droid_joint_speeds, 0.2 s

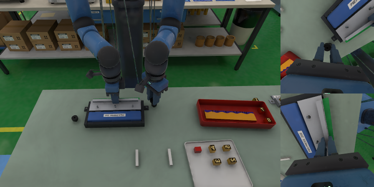R joints -29 1 101 0 -102 -63, 400 -42 52, 0 0 -100, -100 -3 0, 11. L joints -16 2 107 0 -108 146, 428 119 87, 0 0 -100, -76 -65 0, 23. Torso joints 743. Base. Camera 889 68 631, -67 0 -74, 0 100 0

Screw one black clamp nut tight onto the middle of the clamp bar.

[0.00, 0.00, 0.00, 0.00, 0.00, 0.00, 0.66, 0.00, 0.00, -0.01, 0.00, 0.00, 0.00, 1.00, 0.000, 0.000, 0.000, 0.00]
